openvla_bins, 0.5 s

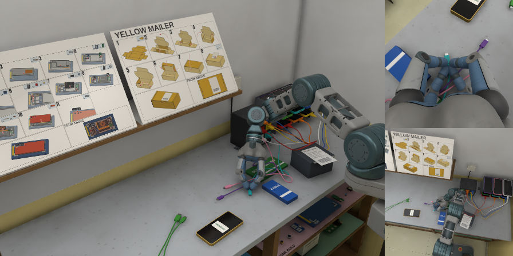R 207 210 1373, -13 96 -24, -58 12 81, 5, tips 0 -17 153, 14 0 152, 0 7 155, -9 0 155. Base. Camera 854, -1 -88 -47

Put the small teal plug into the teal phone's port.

128 133 124 128 128 128 13 128 117 137 147 128 142 128 152 145 104 128 144 128 128 128
